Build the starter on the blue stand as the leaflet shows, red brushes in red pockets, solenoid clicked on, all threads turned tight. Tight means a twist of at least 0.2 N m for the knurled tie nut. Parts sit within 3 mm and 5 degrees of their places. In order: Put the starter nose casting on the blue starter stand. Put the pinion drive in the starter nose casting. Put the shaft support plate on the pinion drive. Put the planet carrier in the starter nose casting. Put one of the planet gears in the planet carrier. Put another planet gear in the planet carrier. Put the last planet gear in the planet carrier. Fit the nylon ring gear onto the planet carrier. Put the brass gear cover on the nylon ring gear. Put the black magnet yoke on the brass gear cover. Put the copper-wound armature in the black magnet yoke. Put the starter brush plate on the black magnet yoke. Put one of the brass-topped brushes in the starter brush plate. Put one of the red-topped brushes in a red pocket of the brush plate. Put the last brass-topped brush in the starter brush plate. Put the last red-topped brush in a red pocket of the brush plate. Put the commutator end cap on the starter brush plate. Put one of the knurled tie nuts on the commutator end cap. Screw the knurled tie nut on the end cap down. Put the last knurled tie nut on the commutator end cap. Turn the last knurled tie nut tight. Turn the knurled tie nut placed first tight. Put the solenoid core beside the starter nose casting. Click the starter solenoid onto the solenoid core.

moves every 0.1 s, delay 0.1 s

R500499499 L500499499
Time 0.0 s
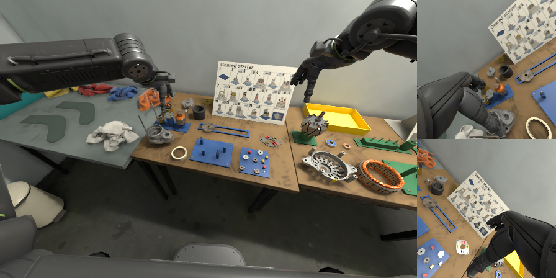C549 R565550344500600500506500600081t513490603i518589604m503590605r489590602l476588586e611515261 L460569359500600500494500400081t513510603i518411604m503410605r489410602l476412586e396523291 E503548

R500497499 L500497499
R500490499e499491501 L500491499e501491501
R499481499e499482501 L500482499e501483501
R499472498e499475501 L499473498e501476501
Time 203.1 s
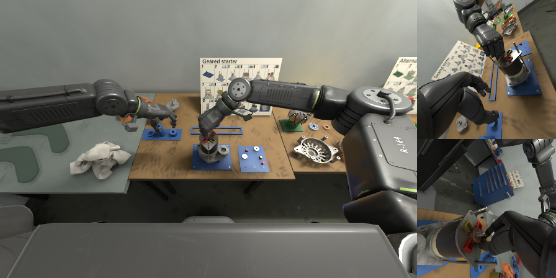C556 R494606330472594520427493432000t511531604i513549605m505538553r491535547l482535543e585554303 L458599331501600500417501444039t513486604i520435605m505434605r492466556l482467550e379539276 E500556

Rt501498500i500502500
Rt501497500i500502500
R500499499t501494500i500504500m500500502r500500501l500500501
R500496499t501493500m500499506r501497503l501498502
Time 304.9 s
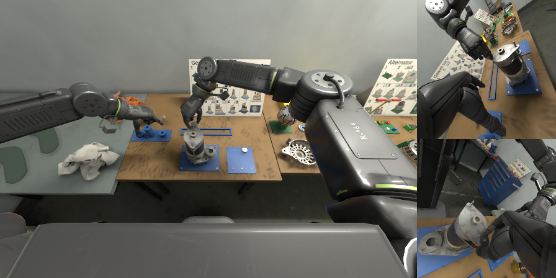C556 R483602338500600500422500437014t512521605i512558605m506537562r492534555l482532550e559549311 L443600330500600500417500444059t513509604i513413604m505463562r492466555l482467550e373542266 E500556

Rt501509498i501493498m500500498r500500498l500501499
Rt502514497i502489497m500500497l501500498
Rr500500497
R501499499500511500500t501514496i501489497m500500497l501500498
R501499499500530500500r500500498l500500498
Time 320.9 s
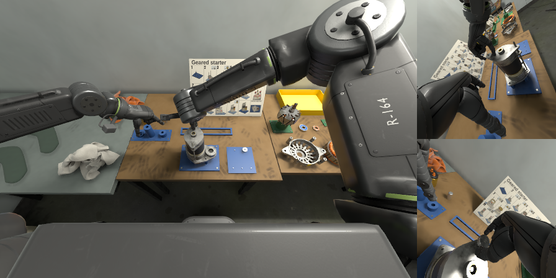C556 R483602338501600499493501600019t513518604i513561605m505536561r492534554l481533547e550522308 L443600331500600500417500444059t513509604i513413604m505463562r492466555l482467550e374542266 E500556

R501500499500440501500l501500501
R501500498500442501500l500500501e530498494
R501499498500446501500l500500501
R501499499500450502500l500500501
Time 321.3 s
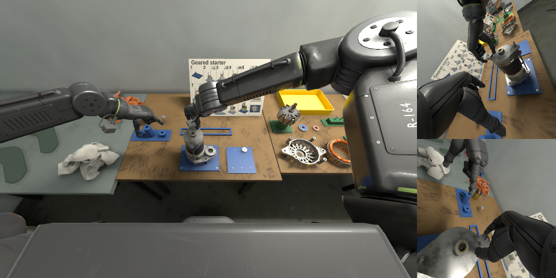C556 R483603338502600499428503570018t514518604i513561605m505536562r492534555l482533549e565526308 L443600331500600500417500444059t513509604i513413604m505463562r492466555l482467550e373542266 E500556

R501498501500452502500
R501498501500453502500t499499500
R501499500500451502500e507551507
R501499498500446502500
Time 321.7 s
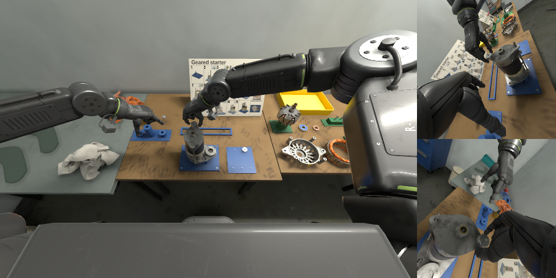C556 R483602338502600500402502518019t513518604i513561605m505536562r492534555l482533549e570532308 L443600331500600500417500444059t513509604i513413604m505463562r492466555l482467550e373542266 E500556

R500499498500442501500
R500499497499440501500e462531509
R500499498499451501500
R500499498499470501500
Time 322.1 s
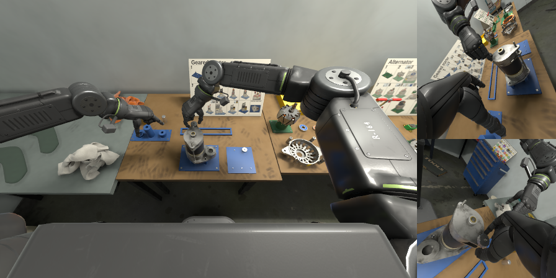C556 R483602338501600501413501451019t513517604i513562605m505536562r492534555l482533549e565547310 L443600330499600500417499444059t513509604i513413604m505463562r492466555l482467550e373542266 E500556

hold
hold
hold
hold
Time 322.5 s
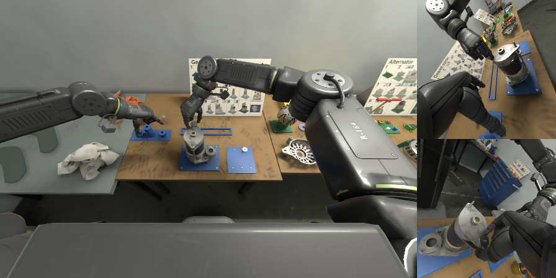C556 R483602337500600500423500437019t513517604i513561605m505536562r492534555l482533549e559549311 L443599330500600500417500444059t513509604i513413604m505463562r492466555l482467550e373542266 E500556

Rt500505500i500495500l500499501
hold
Ri500495500
Rt500501500i500499500
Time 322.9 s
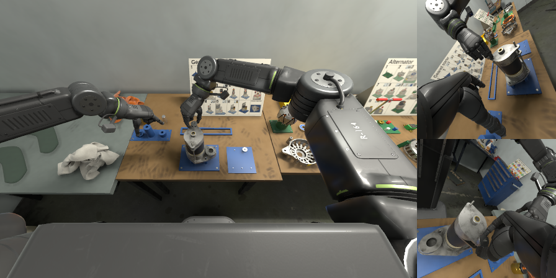C556 R483602338500600500423500437014t513520604i513558605m505536562r492534555l482532550e559549311 L443599330500600500417500444059t513509604i513413604m505463562r492466555l482467550e373542266 E500556

Rt500505499i500496499m500500499l501501499
Rt501510498i501491498m500500498r500500498l501500498
Rt501513497i502488497m500500497
Ri502489497m500500497r500500497l501500498
R501500499501511500500t501514496i502488496m500500497l501500498
R501500499501530500500m500500497r500500498e524490497
R501499499501548500500r500500498l500500498
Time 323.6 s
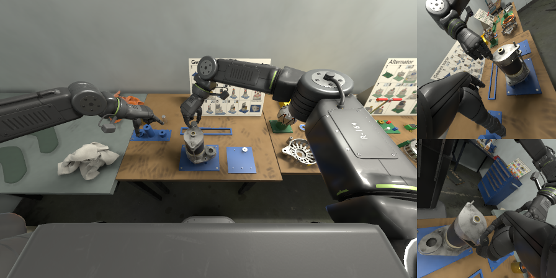C556 R483602338500600500421501439011t513522604i514555605m506536558r492533552l483533547e559549311 L443599330500600500417500444059t513509604i513413604m505463562r492466555l482467550e373542265 E500556

R502499499500557501500m500500497r500500498l500500498
R501499499500557501500e522462492
R501499499500553502500t503513497m500500498r500500498l500500498e506449492
R501499499500549502500
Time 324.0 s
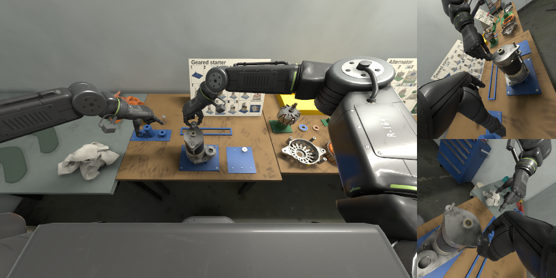C556 R483602338502600501400502497011t512522604i514555605m506536555r492533550l482533545e570540309 L443600331500600500417499444059t513509604i513413604m505463562r492466555l482467550e373542266 E500556

R501499499500545501500m500501498r500501498l500501499e484453493
R501499498499543500500e489483498
R501499499500545500500
R501499500501550501500
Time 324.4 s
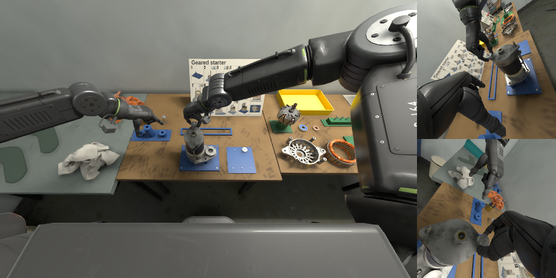C556 R483602338502600499414502552011t512522604i514555605m506537553r492534548l482533544e567524307 L443600331500600500417500444059t513509604i513413604m505463562r492466555l482467550e373542266 E500556

R501499500501556501500
R501499500501560501500r500501499l500501499e468507507
R501499500501561500500e457500505
R501499499501561499500e446489500
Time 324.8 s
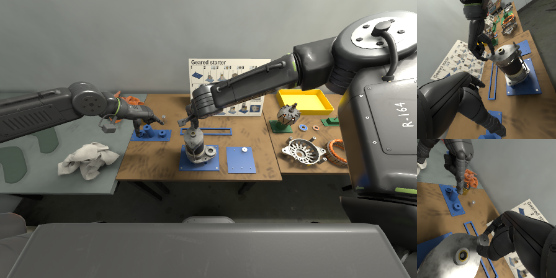C556 R483602338500600498463502593011t512522604i514555605m506537553r492534548l482534544e561527309 L443600331499600500417499444059t513509604i513413604m505463562r492466555l482467550e373542266 E500556

R501499499501556499500e443484495
R501499499501538499500
R501499499501519499500t505514496r499501499
hold
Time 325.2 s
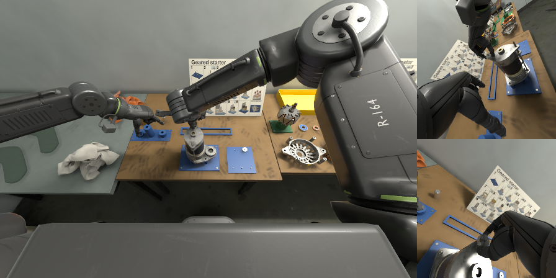C556 R483602338500600499527501596012t511522604i514555605m506537553r492535547l482535543e545522308 L443600331500600500417500444059t513509604i513413604m505463562r492466555l482467550e373542266 E500556

hold
hold
Rt502510498i500492498
R501499499499501500500t500503500i500498500
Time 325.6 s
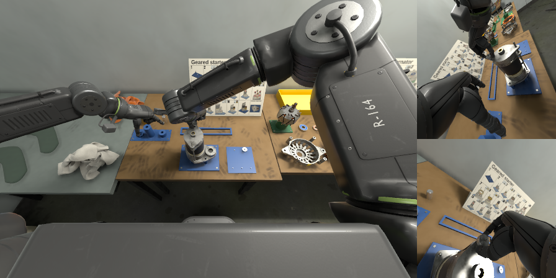C556 R483602338500600500531500595012t513522604i514555605m506537553r491536547l482535543e543522308 L443599331499600500417499444059t513509604i513413604m505463562r492466555l482467550e373542266 E500556

Rt499499500i500501500
Rt500499500i501501500
Rt501498500i501502500
Rt501498500i501502500
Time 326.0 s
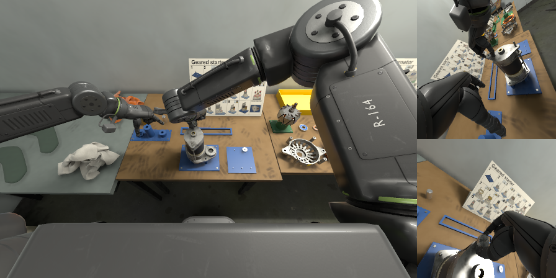C556 R484602338500600499532501595015t512519605i514556605m506537553r491536547l482535543e543522308 L443600331500600500417499444059t513509604i513413604m505463562r492466555l482467550e373542266 E500556

Ri500502500
Rt500498500m500500501r500499501l500500501
R501500499500495500500t500499500i499502500m500499505l501498502
R501500499500478500500i499502500m500500506r500499505l500498504e514496500
R500500499500458500500m500500505r500499504l500499503
R501499498500445500500m500500504l500500502e551514504
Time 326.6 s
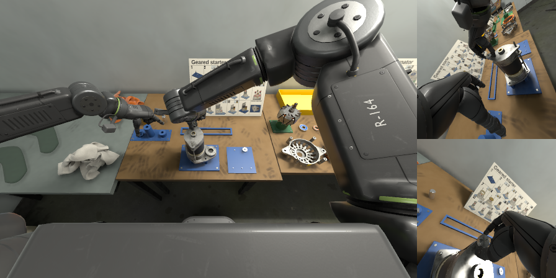C556 R484602338500600499524501597018t513518605i513560605m506537557r491534549l482533545e545522308 L443600331500600500417500444059t513509604i513413604m505463562r492466555l482467550e373542266 E500556

R501499498500441500500r500500502l501500501e557523504
R502500499500440501500m500500502r500500503l501500503
R502500499500441501500m500500502e536506496
R501500498500444501500i500501500
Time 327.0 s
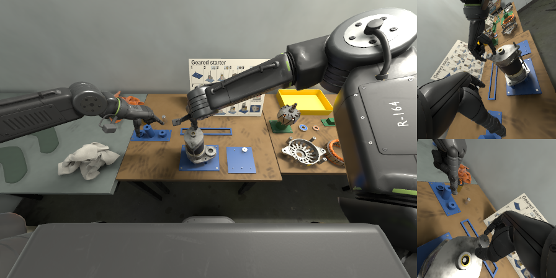C556 R483602338502600499457502590019t513517605i513560605m506537561r491534553l482533547e561526308 L443600331500600500417499444059t513509604i513413604m505463562r492466555l482467550e373542266 E500556

R501499499500448501500r500500501l500500501
R501499500500451502500r500500501
R501499501501453502500e514532504
R500499500500453502500t499499500
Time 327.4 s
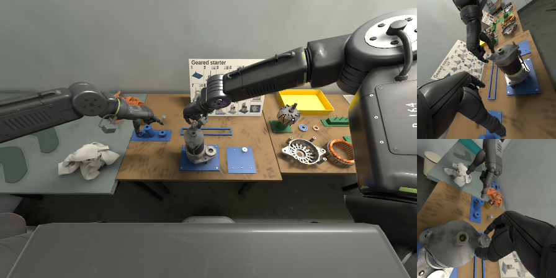C556 R483602338503600499411503545019t513518605i513561605m506537562r491534555l482533550e568527307 L443600331500600500417500444059t513509604i513413604m505463562r492466555l482467550e373542266 E500556

R501499499499449502500t499500500
R501499498499444501500e485547508
R501499498499440501500
R500499497500443501500
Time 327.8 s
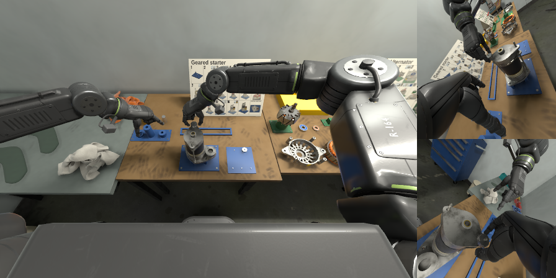C556 R483602338502600500401502486019t512517605i513561605m506537562r491534555l482533550e569543309 L443600331499600500417499444059t513509604i513413604m505463562r492466555l482467550e373542266 E500556

R500499497499460502500
R500500498500479501500
hold
hold
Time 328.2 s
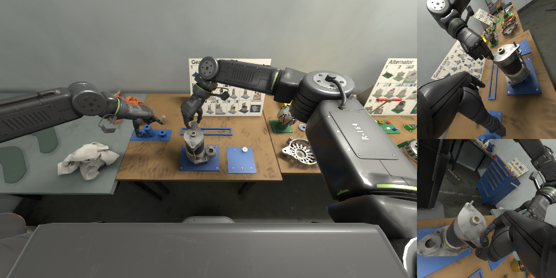C556 R483602337500600500422500438019t512518605i513561605m506537562r491534555l482533550e560550311 L443600330500600500417500444059t513509604i513413604m505463562r492466555l482467550e373542265 E500556

R502499499
Rt501503500i500498500
Rt501505500i500496500
Rt500505500
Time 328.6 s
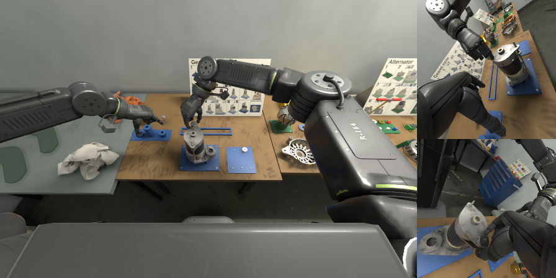C556 R483602338500600501423500436017t513519605i513561605m506537562r491534555l482533550e559550311 L443600331500600500417500444059t513509604i513413604m505463562r492466555l482467550e373542266 E500556

Rt500505500i500496500
Rt500499500i500496501
Rt500501499i500498500
Rt500506498i500496499
Rt501513497i501492497m500500498r500500498l500500498
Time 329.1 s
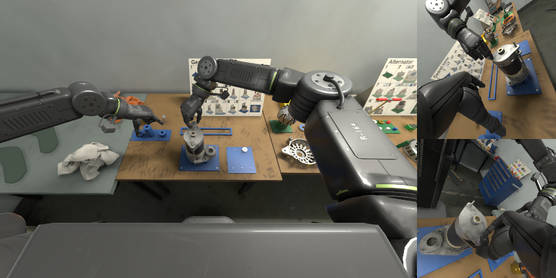C556 R483602338500600501423500436014t512520605i513556606m506537562r491534555l482533550e559550311 L443600330500600500417500444059t513509604i513413604m505463562r492466555l482467550e373542266 E500556

R501500499500504500500t501516496i501489496m500500497l501500498e501497500
R501500499500521500500r500500498e516491498
R500500499500540500500m500500497r500500498l501501498
R501499499500554500500i502489497m500500497r500500498
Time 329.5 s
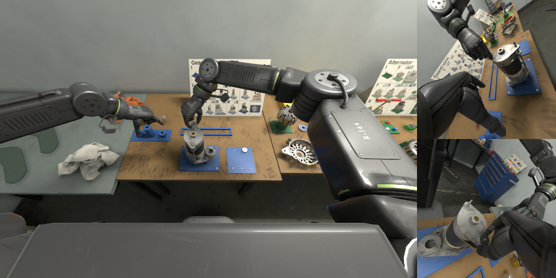C556 R483603338501600501415501448011t512522604i513555604m506537559r491534553l482533548e561549311 L443600330500600500417500444059t513509604i513413604m505463562r492466555l482467550e373542266 E500556

R501499499500558501500t503514496r500500498l500500498e528466492
R501499499500555501500m500500497r500500498l500500498
R500499499500550501500
R501499499500546501500m500500498r500500498l500500498e484445492
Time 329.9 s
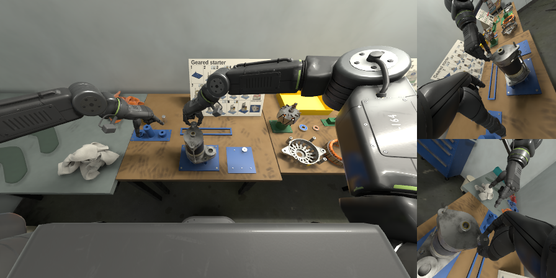C556 R483602338502600500401502514011t512523604i513556605m506537556r492534551l482533546e570537309 L443600331499600500417499444059t513509604i513413604m505463562r492466555l482467550e373542266 E500556

R501499498500544501500m500500498r500501498e486467495
R501499498500544501500e492493500
R500499499500548501500
R501499501501553501500m500501499r500501499l500501499
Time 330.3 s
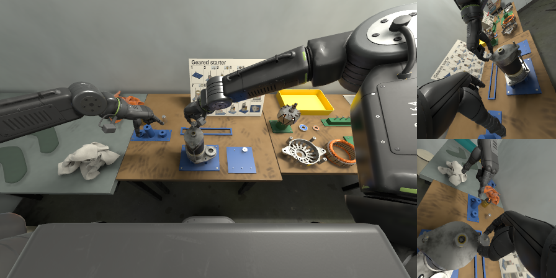C556 R483602338501600499422502563011t511523604i513556605m506537554r492535549l482533544e567524307 L443600331500600500417500444059t513509604i513413604m505463562r492466555l482467550e373542266 E500556

R501499501501558500500e472507507
R500499500501560500500e460502506
R500499500501561499500e451495503
R501499500501561499500e442485497
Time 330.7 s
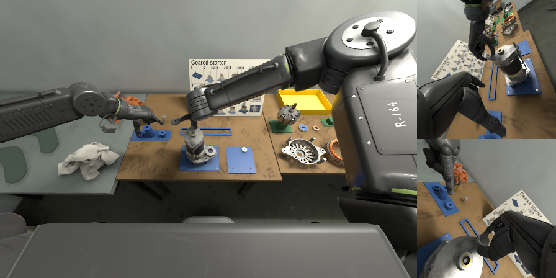C556 R483603338500600498480502598012t512523604i513556605m506538553r492535548l482534543e559527309 L443600331499600500417499444059t513509604i513413604m505463562r492466555l482467550e373542266 E500556

R501499500501548499500e450484494
R501498499501529499500t505514497r500501499l500501500
hold
R502499499
